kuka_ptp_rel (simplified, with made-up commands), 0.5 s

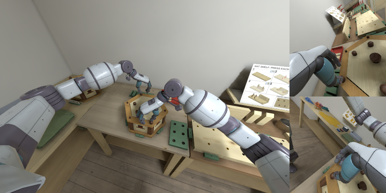R joints 64 30 -59 116 86 -79 -35, 475 70 193, 0 4 -100, -32 95 4, 30, tips 18 33 152, 34 83 155, 9 83 154. L joints 79 45 -68 88 91 -59 -28, 754 153 190, 3 -3 -100, -45 89 -4, 35, tips 19 -28 153, 34 -84 154, 9 -84 154. Torso joints 546. Base. Head 12 41. Camera 132 16 684, 74 15 -66, 21 -98 0

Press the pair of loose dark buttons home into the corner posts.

R: PTP_REL {A1 2.81, A2 1.10, A3 1.58, A4 0.58, A5 0.02, A6 -0.02, A7 5.94}
R: GRIP(29.3)
R: SET_thumb({thumb_x 3.2, thumb_y -0.1, thumb_z 0.7})
L: PTP_REL {A1 0.77, A2 3.46, A3 1.34, A4 6.36, A5 0.15, A6 -1.61, A7 2.79}
L: GRIP(24.0)
L: SET_thumb({thumb_x 2.1, thumb_y -3.4, thumb_z -0.4})
